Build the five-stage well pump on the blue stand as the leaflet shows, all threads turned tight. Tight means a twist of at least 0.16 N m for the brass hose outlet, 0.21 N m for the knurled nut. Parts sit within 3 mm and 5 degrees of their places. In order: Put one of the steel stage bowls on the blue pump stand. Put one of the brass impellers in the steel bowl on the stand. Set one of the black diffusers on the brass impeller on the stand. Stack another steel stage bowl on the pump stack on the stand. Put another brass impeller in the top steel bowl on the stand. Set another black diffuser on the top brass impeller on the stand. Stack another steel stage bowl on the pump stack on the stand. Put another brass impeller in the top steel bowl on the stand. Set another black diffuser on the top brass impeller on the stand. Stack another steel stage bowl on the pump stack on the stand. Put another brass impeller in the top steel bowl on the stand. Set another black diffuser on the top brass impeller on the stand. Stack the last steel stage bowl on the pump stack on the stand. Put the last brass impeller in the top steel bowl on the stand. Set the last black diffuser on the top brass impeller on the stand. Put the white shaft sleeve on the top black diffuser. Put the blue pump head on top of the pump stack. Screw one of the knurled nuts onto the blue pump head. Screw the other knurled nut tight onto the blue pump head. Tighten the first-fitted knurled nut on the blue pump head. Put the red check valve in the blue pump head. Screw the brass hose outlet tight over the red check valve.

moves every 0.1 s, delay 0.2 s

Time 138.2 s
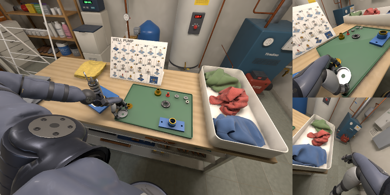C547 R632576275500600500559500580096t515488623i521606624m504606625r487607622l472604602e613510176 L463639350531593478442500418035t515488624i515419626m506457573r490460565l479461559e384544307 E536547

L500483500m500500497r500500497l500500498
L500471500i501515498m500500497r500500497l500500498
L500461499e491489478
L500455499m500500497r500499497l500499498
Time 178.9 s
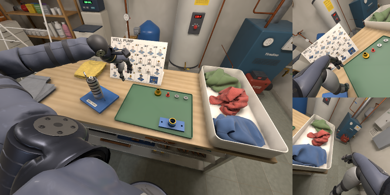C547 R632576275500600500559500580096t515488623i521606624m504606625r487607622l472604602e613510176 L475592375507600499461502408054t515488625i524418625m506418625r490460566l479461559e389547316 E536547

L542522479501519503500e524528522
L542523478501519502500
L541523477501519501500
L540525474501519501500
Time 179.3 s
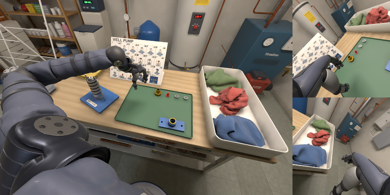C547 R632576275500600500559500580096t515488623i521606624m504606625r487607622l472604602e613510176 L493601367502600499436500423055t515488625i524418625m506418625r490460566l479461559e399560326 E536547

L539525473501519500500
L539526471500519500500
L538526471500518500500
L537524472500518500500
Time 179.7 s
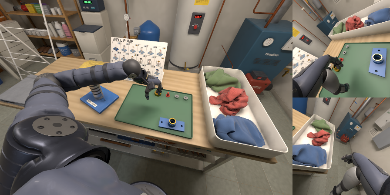C547 R632577275500600500559500580096t515488623i521606624m504606625r487607622l472604602e613510176 L510612356500600500417500444055t515488625i524418625m506418625r490460566l479461559e410572333 E536547

L532522475500516499500
L527518479500513499500
L520514484500510500500
L515510489500508500500
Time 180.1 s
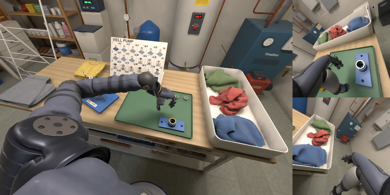C547 R632577275500600500559500580096t515488623i521606624m504606625r487607622l472604602e613510176 L525622344500600500405500468055t515488625i524418625m506418625r490460566l479461559e422583336 E536547

L508505494
hold
L500500499
hold
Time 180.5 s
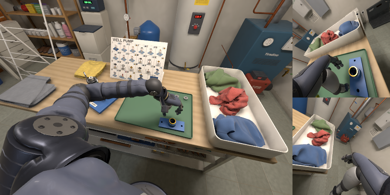C547 R632577275500600500559500580096t515488623i521606624m504606625r487607622l472604602e613510176 L532627339500600500402500479055t515488625i524418625m506418625r490460566l479461559e429587336 E536547

hold
hold
L502503490500501500500
L504507480
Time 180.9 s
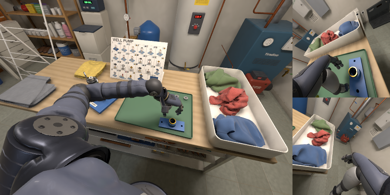C547 R632577275500600500559500580096t515488623i521606624m504606625r487607622l472604602e613510176 L532627339500600500402500479055t515488625i524418625m506418625r490460566l479461559e429587336 E536547

L504509479
L503510485e503504499
L501513492e501503499
L501513497e500505497
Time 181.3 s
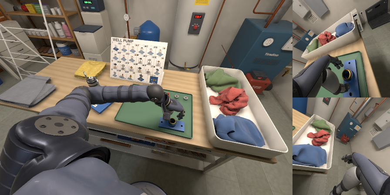C547 R632577275500600500559500580096t515488623i521606624m504606625r487607622l472604602e613510176 L534629333500600500402500480055t515488625i524418625m506418625r490460566l479461559e430590336 E536547

L500514499
L500512500
L499508500
hold
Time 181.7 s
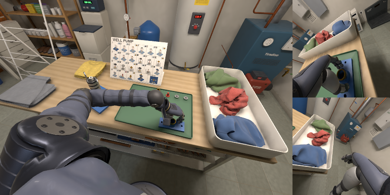C547 R632577275500600500559500580096t515488623i521606624m504606625r487607622l472604602e613510176 L534635331500600500402500480055t515488625i524418625m506418625r490460566l479461559e430592334 E536547

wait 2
Lt500495500i500505500m500505500
hold
Lt500495500i500505500m500505500
Lt500496500i500505500m500505500
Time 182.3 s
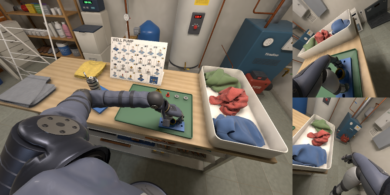C547 R632577275500600500559500580096t515488623i521606624m504606625r487607622l472604602e613510176 L534637331500600500402500480053t515487625i524419625m506419625r490460566l479461559e430593334 E536547

Lt500496500i500505500m500505500
Lt500496500i500505500m500505500
Lt500496500i500505500m500500499
Lt500495499i500503500m500503499
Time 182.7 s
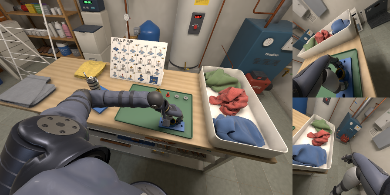C547 R632577275500600500559500580096t515488623i521606624m504606625r487607622l472604602e613510176 L534637331500600500402500480042t515482625i524425625m506425625r490460566l479461559e430593334 E536547

Lt501483496i499507498m500509497r500500498l500500498
Lt502473492i498513497m499514496r500500497
L500494500t502471491i498515496m499515495r500500497l501500497
L500482500t502471491i499516496m499516495r500500497
L498468502i499516496r500500497l501499497
L493458504r500500497
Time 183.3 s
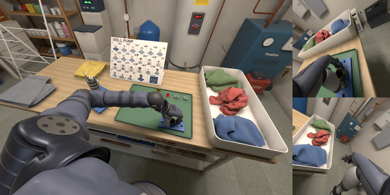C547 R632577275500600500559500580096t515488623i521606624m504606625r487607622l472604602e613510176 L534637331500600500402500480035t516478624i523428625m506427625r490460563l479461557e430592334 E536547

L483455508500502500500r500500497l500500498
L472458515500503500500r500499497l500500498
L464463520500504500500
L459468522500504500500
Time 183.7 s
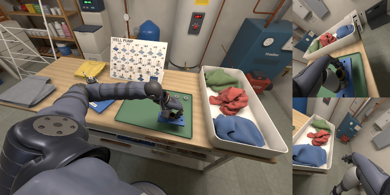C547 R632577275500600500559500580096t515488623i521606624m504606625r487607622l472604602e613510176 L530622333500600500402500481035t516478624i524428625m506427625r490460560l479460554e427585337 E536547

L458469523500504500500r499499498l500499499
L458470523500504500500
L458470523500504500500
L458470523500504500500r500499499l500499499
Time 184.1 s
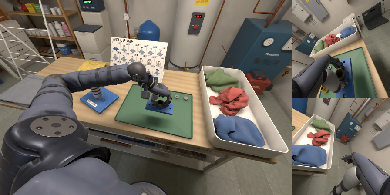C547 R632577275500600500559500580096t515488623i521606624m504606625r487607622l472604602e613510176 L514609342500600500401500486034t516478624i525429625m505427625r490459558l479460552e411572333 E536547

L458470523500504500500
L457472523500505500500
L456474523499505501500
L455476524499504501500
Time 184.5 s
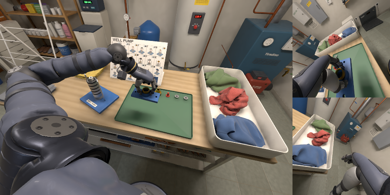C547 R632577275500600500559500580096t515488623i521606624m504606625r487607622l472604602e613510176 L498598351500600500400501492034t516478624i525429625m505427625r490458556l478459551e398558325 E536547

L455479524500504500500
L454482525500505500500
L453486525500505500500
L452488525500505501500
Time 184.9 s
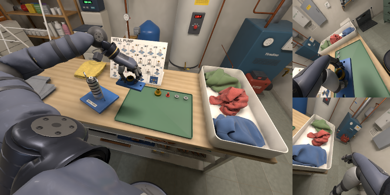C547 R632577275500600500559500580096t515488623i521606624m504606625r487607622l472604602e613510176 L477588363500600500400500499034t516478624i525429625m505427625r490458556l478458551e391549318 E536547

L452491525500505501500
L453493525500505501500
L453496525500505501500
L454497525500505501500
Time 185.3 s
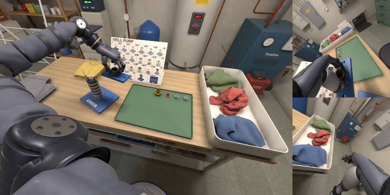C547 R632577275500600500559500580096t515488623i521606624m504606625r487607622l472604602e613510176 L456583374501600499400501507034t516478624i525429625m505427625r490458556l478458551e389546315 E536547

L457497523501504501500
L463497519501504501500
L472499514500503501500
L482503509
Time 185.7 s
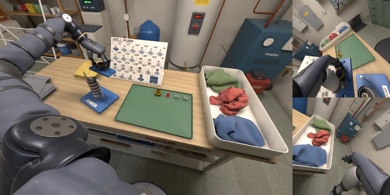C547 R632577275500600500559500580096t515488623i521606624m504606625r487607622l472604602e613510176 L437583385501600500401501514034t516478624i525429625m505427625r490458556l478458551e392550319 E536547

L491503504500501501500
hold
L500497499t501472491i497515496m501516494r500499500
L501497498500500501500
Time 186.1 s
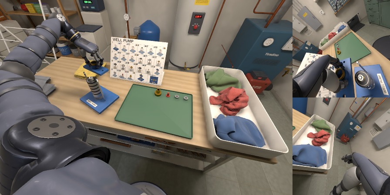C547 R632577275500600500559500580096t515488623i521606624m504606625r487607622l472604602e613510176 L428584390501600500401501516034t516478624i525429625m505428625r490458556l478458551e395554323 E536547

hold
hold
hold
hold
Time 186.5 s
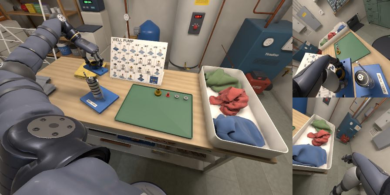C547 R632577275500600500559500580096t515488623i521606624m504606625r487607622l472604602e613510176 L428585390500600500401500517034t515478624i524429625m507428625r490457556l478458551e396554323 E536547

hold
hold
L501495498
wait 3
L495497491501501499500
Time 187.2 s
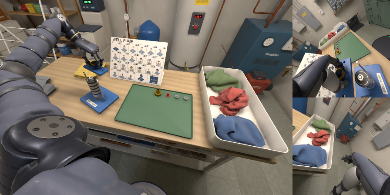C547 R632577275500600500559500580096t515488623i521606624m504606625r487607622l472604602e613510176 L428585390500600500401500517034t515478624i524429625m507428625r490457556l478458551e396554323 E536547

L490498483501501498500
L486498478501501498500
L486498478501501497500e484479479
L489499483e489486483
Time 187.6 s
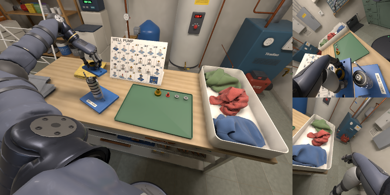C547 R632577275500600500559500580096t515488623i521606624m504606625r487607622l472604602e613510176 L425585387501600500402501518034t515478624i524429625m507427625r490457556l478458551e392550319 E536547

L493500489500501498500e494490489
L497500494e497495494
Le499499498
hold
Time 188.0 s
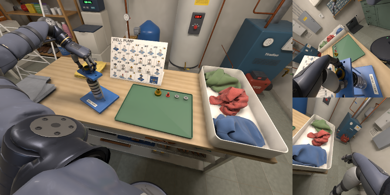C547 R632576275500600500559500580096t515488623i521606624m504606625r487607622l472604602e613510176 L421586381504600501402504519034t515478624i524429625m507428625r490457556l478458551e387543312 E536547

hold
hold
L501499499
L501502499
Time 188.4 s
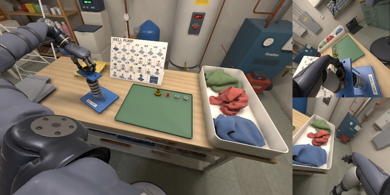C547 R632577275500600500559500580096t515488623i521606624m504606625r487607622l472604602e613510176 L421586380505600501402504519034t515478624i524430625m507428625r490457556l478458551e387543311 E536547

L500503499t503472491
L500502499
L500502499
L501502498
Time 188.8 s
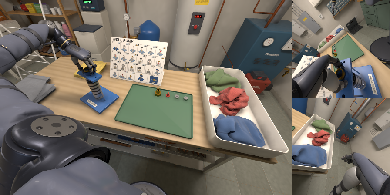C547 R632577275500600500559500580096t515488623i521606624m504606625r487607622l472604602e613510176 L421588380505600500402504519034t515478624i524430625m507428625r490457556l478458551e387543311 E536547

L500502498
L500502498
L500502499
L500502499
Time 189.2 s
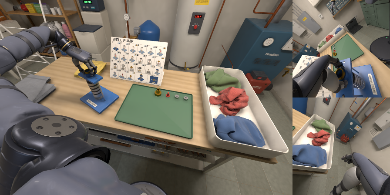C547 R632577275500600500559500580096t515488623i521606624m504606625r487607622l472604602e613510176 L421591380505600500402504519034t515478624i524430625m507428625r490457556l478458551e387543311 E536547

L500503499
L501503498
L501502498
L500502499
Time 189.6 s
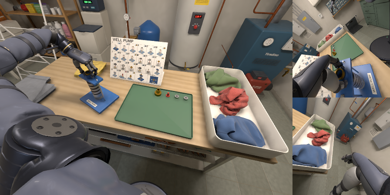C547 R632577275500600500559500580096t515488623i521606624m504606625r487607622l472604602e613510176 L420593380505600501402504519034t515478624i524430625m507428625r490457556l478458551e387543311 E536547

L500501499t504472491
hold
hold
L500500499t502484496i498508498m500509497
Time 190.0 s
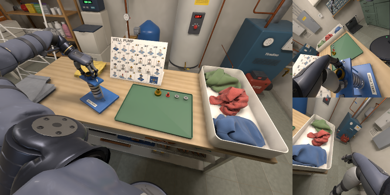C547 R632577275500600500559500580096t515488623i521606624m504606625r487607622l472604602e613510176 L421595380505600501402504519034t515478624i524430625m507428625r490457556l478458551e387543311 E536547

L501499499t500499500i500501500m500501500
L500498499t500501500i500499500m500499500
L500496499t500502500i500497500m500497500
L500486499t501502500i500496500m500496500
L502476499t500506500i500493500m500494500r500501502l500501501
L512474500500497501500t500509500i500492500m500493500r500502503l501502503
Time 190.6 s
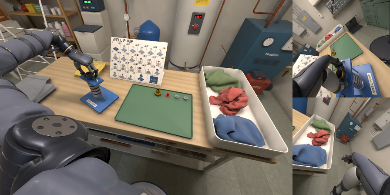C547 R632577275500600500559500580096t515488623i521606624m504606625r487607622l472604602e613510176 L421595380505600501402504519039t515481624i524428625m507425626r490457556l478458551e387543311 E536547

L525478501500493501500t500506500m500495500r500503504l501502505
L539488501500489501500r500501506l500500504
L549499501500486501500m499500500r500501505l500500502
L554505501499485500500r500500504l500500502
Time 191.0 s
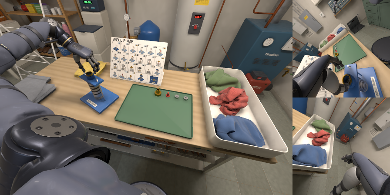C547 R632577275500600500559500580096t515488623i521606624m504606625r487607622l472604602e613510176 L426585380504600501401503515055t515489624i524419625m507418626r490459559l479460554e386542311 E536547

L555506501500484500500
L556506501500484500500r500500502l500500502
L556507501500484500500
L555509501500485500500
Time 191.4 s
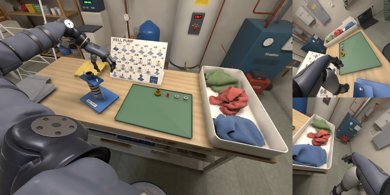C547 R632577275500600500559500580096t515488623i521606624m504606625r487607622l472604602e613510176 L447585381502600501400502493056t515489624i524419625m506418626r490460565l478460557e387543312 E536547

L554511501500485500500l501500501
L554513501500485500500
L554514502500484500500
L553516501500485500500l500501501
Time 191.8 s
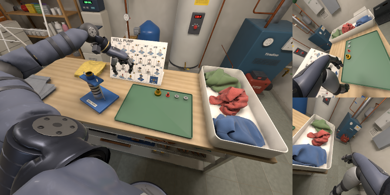C547 R632577275500600500559500580096t515488623i521606624m504606625r487607622l472604602e613510176 L471589381501600500404501471056t515489624i524419625m506418626r490460566l478460559e392551320 E536547

L552518501500485500500
L551521501500485501500
L550523500501486501500
L549524500501486500500
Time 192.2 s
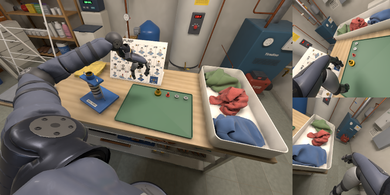C547 R632577275500600500559500580096t515488623i521606624m504606625r487607622l472604602e613510176 L494596381500600500413500450056t515489624i524419625m506418626r490460566l479461560e405565331 E536547

L548525501501486500500
L548526501500486500500
L548527501500486500500
L548527501501486500500
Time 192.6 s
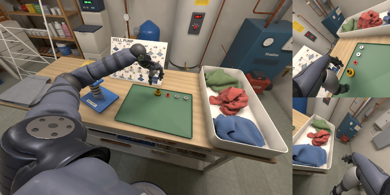C547 R632577275500600500559500580096t515488623i521606624m504606625r487607622l472604602e613510176 L515606382500600500426500433056t515489624i524419625m506418626r490460566l479461560e423576339 E536547

L547527500501486500500e549516504
L546526500500486500500
L544525501500487500500
L540523501501489500500
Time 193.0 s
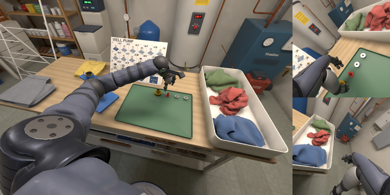C547 R632577275500600500559500580096t515488623i521606624m504606625r487607622l472604602e613510176 L536617382500600500441500419056t515489624i524419625m506418626r490460566l479461560e444585342 E536547

L533520501501490501500
L525515501500492501500
L517510500500495500500
L509505500
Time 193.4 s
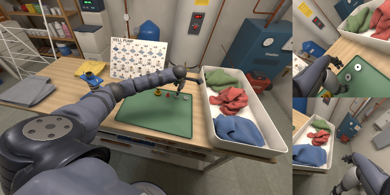C547 R632577275500600500559500580096t515488623i521606624m504606625r487607622l472604602e613510176 L551626382500600500454500411056t515489624i524419625m506418626r490460566l479461560e464589340 E536547

L502502500501499500500
hold
hold
hold
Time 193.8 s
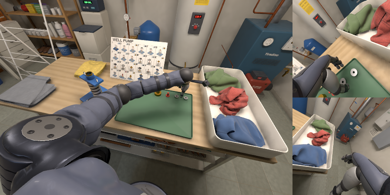C547 R632577275500600500559500580096t515488623i521606624m504606625r487607622l472604602e613510176 L558629382499600500461500408056t515489624i524419625m506418626r490460566l479461560e470590338 E536547

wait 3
L499501501
hold
L500501501
hold
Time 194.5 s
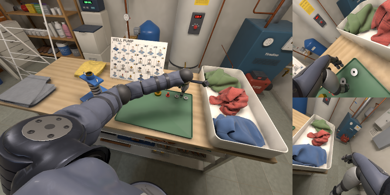C547 R632577275500600500559500580096t515488623i521606624m504606625r487607622l472604602e613510176 L558630382499600501461500408056t515489624i524419625m506418626r490460566l479461560e470590338 E536547

hold
L508506496t500496500i499504500m500505500
L516513493499500499500t500495500i499505500
L518517493t500495500i500505500m500506500
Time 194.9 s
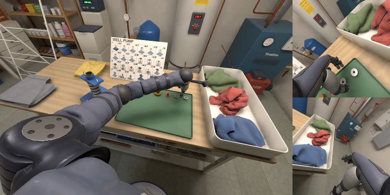C547 R632577275500600500559500580096t515488623i521606624m504606625r487607622l472604602e613510176 L558630382499600501461500408055t515489624i524419625m506418626r490460566l479461560e470590338 E536547

L515516495t500496500i500505500m500506500
L509514496t500496500i500504500
L504512498t500496500i500503500
L501507500t500498500m500502499
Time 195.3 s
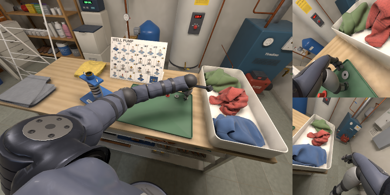C547 R632577275500600500559500580096t515488623i521606624m504606625r487607622l472604602e613510176 L565637380500600499461499408042t515483624i524425625m506426626r490460566l479461560e476592336 E536547

Lt500494499i500504500m500504499r500500498l500499498
L500500500t500499500i500501500m501500500r499500500l501500500
Li500499500r500500501
Lt500498500i500504500m500504500r500500501l500500501
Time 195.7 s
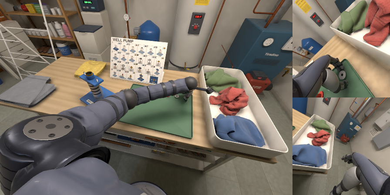C547 R632577275500600500559500580096t515488623i521606624m504606625r487607622l472604602e613510176 L566640379500600500461500408033t515478624i524429625m506430625r490460565l478461559e478593334 E536547

Lt500495500
Li500505500m500505500
Lt500496500i500505500m500505500
Lt500496500i500505500m500505500
Lt500501500i500505500m500501500
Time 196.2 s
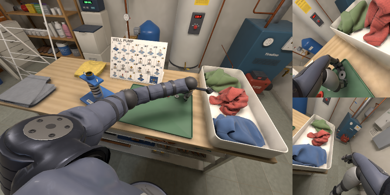C547 R632577275500600500559500580096t515488623i521606624m504606625r487607622l472604602e613510176 L566640379500600500461500408026t515475624i524433625m506433625r490460566l478461560e477594334 E536547

Lt500497499i500501499m500502499
Lt500491498i499503499m500504498r500500498l501500498
Lt501485497i499504499m500506498r500500497
Lt501489498m500504499r500500497l501500497
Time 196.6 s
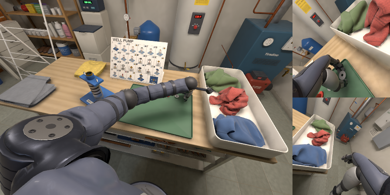C547 R632577275500600500559500580096t515488623i521606624m504606625r487607622l472604602e613510176 L565640379500600500461500408024t515475625i524437626m506436625r490460566l478461560e477593335 E536547

L500498500i499505498m500505498r500500497
L499488500i499506498r500500497l501500497
L498475500t501490497r500500497e497489507
L493465500501499500500e493486510
